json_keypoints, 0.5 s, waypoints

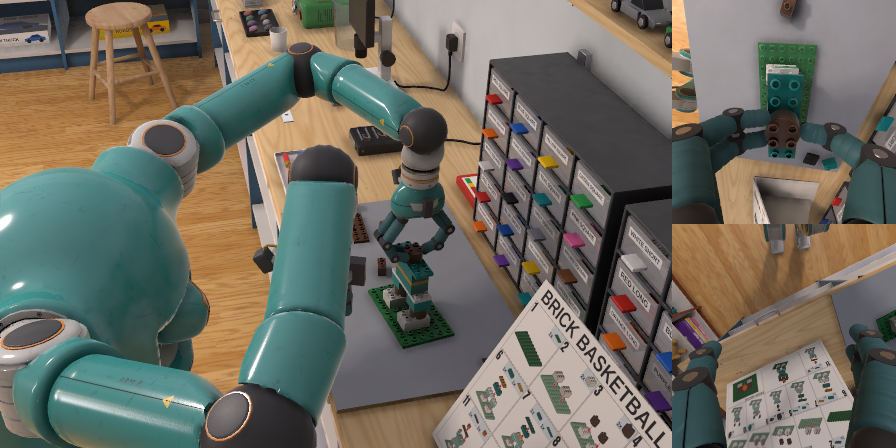R 366 -102 278, 0 1 -100, 9 100 1, 126, tips 0 -75 146, 12 74 147, -12 74 147. L 474 277 135, -2 -2 -100, 91 41 -2, 26, tips 0 22 129, 12 -20 130, -12 -21 131. Base. Camera 446 -827 955, -8 82 -57, 100 9 -1
{"right": {"points": [366.1, -102.9, 398.0, 359.5, -174.7, 277.4, 373.0, -29.2, 278.5], "thumb": [0.0, -74.9, 145.6], "index": [11.5, 73.6, 146.7], "middle": [-11.5, 73.6, 146.7]}, "left": {"points": [476.3, 278.4, 255.4, 494.8, 285.9, 134.9, 453.0, 267.1, 136.0], "thumb": [0.0, 22.4, 128.6], "index": [11.5, -20.1, 130.4], "middle": [-11.5, -21.0, 130.7]}, "base": [0.0, 0.0, 0.000]}

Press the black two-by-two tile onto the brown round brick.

{"right": {"points": [366.2, -102.9, 397.8, 359.6, -174.7, 277.2, 373.1, -29.2, 278.3]}, "left": {"points": [476.3, 278.4, 254.9, 500.8, 288.7, 134.2, 446.9, 264.4, 135.7], "thumb": [0.0, 29.1, 129.1], "index": [11.5, -27.4, 130.4], "middle": [-11.5, -26.8, 130.7]}}
